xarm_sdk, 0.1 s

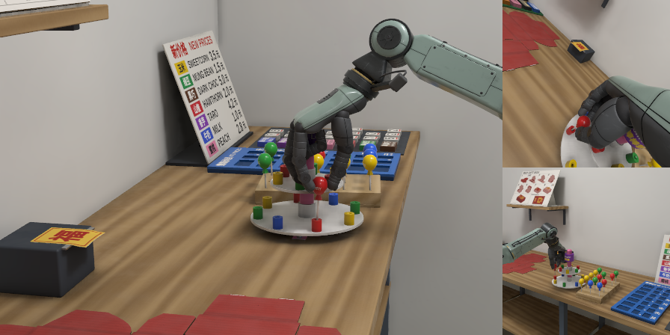R 610 -21 961, 0 6 -100, 94 34 3, 21, tips 20 34 149, 31 74 150, 8 74 150, -13 52 68. Base. Camera 317 1330 1324, 28 -93 -24, -96 -29 -2
arm.set_servo_cartesian([610.3, -20.6, 960.8, 178.6, -3.2, 110.2])
arm.set_gripper_position(152)
arm.move_thumb(19.7, 34.3, 148.7)
arm.move_index(31.3, 73.8, 150.2)
arm.move_middle(8.5, 74.3, 149.8)
arm.move_ring(-13.4, 51.5, 67.8)
base.move(0.0, 0.0, 0.0)

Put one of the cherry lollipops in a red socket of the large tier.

arm.set_servo_cartesian([610.3, -20.6, 959.6, 178.8, -3.2, 110.1])
arm.set_gripper_position(146)
arm.move_thumb(19.7, 34.9, 148.2)
arm.move_index(30.3, 74.3, 150.2)
arm.move_middle(8.5, 75.4, 149.8)
arm.move_ring(-13.4, 51.6, 67.7)
